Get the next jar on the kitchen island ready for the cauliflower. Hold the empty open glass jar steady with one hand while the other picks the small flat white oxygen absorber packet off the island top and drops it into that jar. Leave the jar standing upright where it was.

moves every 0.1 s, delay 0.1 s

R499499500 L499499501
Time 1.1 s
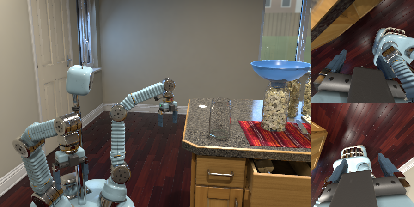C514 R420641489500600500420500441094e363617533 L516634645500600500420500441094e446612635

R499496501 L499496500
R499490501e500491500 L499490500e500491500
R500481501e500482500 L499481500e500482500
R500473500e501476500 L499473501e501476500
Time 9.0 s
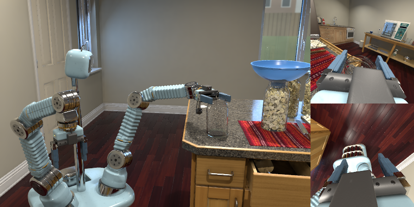C514 R420620489500600500420500441094e363596533 L566574551538500407407501462089e474596638

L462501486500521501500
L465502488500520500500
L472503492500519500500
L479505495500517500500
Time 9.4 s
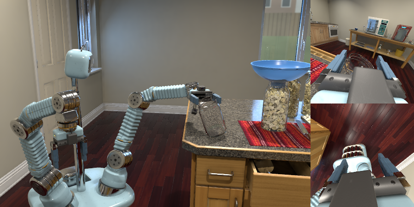C514 R420620489500600500420500441094e363596533 L554575547515500401401500485092e475597637

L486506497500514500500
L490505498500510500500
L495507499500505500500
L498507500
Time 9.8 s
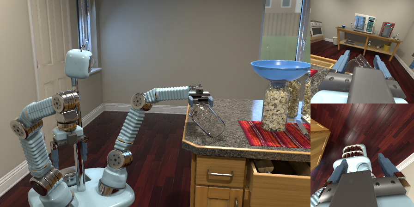C514 R420620489500600500420500441094e363596533 L547577545496500400400500504074e479598635

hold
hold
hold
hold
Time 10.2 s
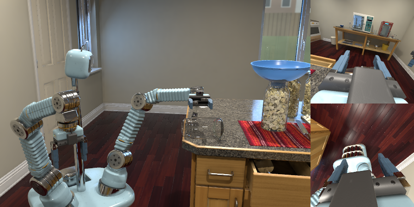C514 R420620489500600500420500441094e363596533 L547579545494500400400500506074e479598635

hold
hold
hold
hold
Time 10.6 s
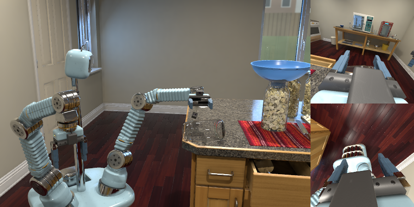C514 R420620489500600500420500441094e363596533 L547579545494500400400500506074e479598635

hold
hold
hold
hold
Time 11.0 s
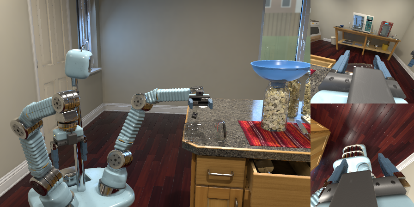C514 R420620489500600500420500441094e363596533 L547579545494500400400500506074e479598635

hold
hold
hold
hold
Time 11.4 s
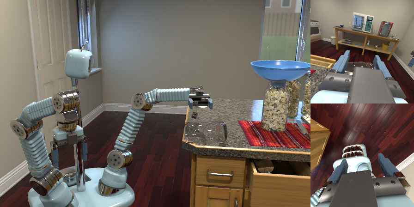C514 R420620489500600500420500441094e363596533 L547579545494500400400500506074e479598635

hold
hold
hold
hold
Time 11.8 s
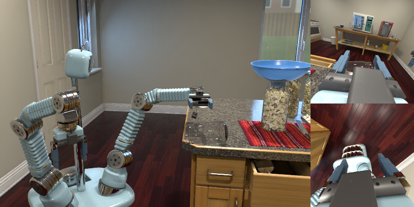C514 R420620489500600500420500441094e363596533 L547579545494500400400500506074e479598635

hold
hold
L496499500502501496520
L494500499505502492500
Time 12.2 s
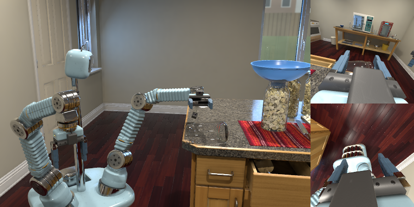C514 R420620489500600500420500441094e363596533 L547579545494501400400502506076e479598635

L491502497508502487500
L490503497509502485500
L488503497510503483500
L487504497510504482500
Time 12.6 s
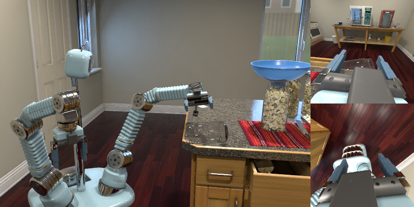C514 R420620489500600500420500441094e363596533 L543581544492514401403520510094e479598635

L488505497511503482500
L488506498511503482500
L488506498511503482500
L489507498510503483500
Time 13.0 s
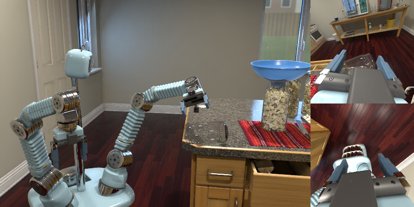C514 R420620489500600500420500441094e363596533 L539584543493529405411541519094e479597634

L489507498510503483500
L490507499511503483500
L490507499511503483500
L491507499511503482500
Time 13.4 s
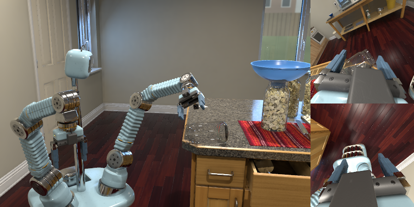C514 R420620489500600500420500441094e363596533 L536587542498544410423557529094e477597634

L491508499510503482500
L491508499510503482500
L492508499511503483500
L492507499511503483500
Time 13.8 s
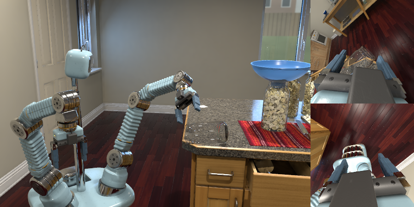C514 R420620489500600500420500441094e363596533 L533591541505554416438568539094e475596635

L494508499511503483500
L494507499510503482500
L495507500510503482500
L495507500510503482500
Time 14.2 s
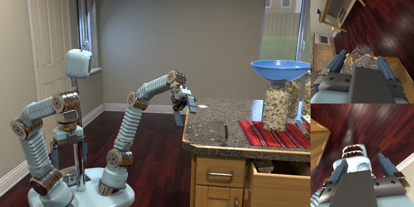C514 R420620489500600500420500441094e363596533 L531595540517564425459574553094e472596636

L497506500511503483500
L498506499511503483500
L499505499510503483500
L499505499509503484500
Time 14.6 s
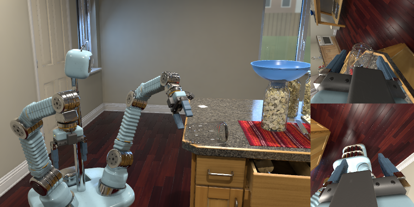C514 R420620489500600500420500441094e363596533 L530597540530568433479573565094e471595636

L500505498507502488500
L500505497505501492500
L500503498
L500501499501500498500
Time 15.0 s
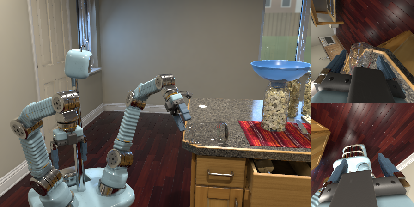C514 R420620489500600500420500441094e363596533 L530600539537569438489570571094e470595636

L499499500
hold
L499498501
hold
hold
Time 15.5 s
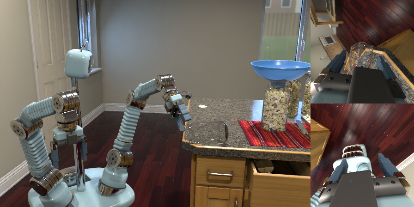C514 R420620489500600500420500441094e363596533 L530600539537569438489570571094e470595636

L501499501
hold
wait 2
L501502497502499500500
L504505493504497501500
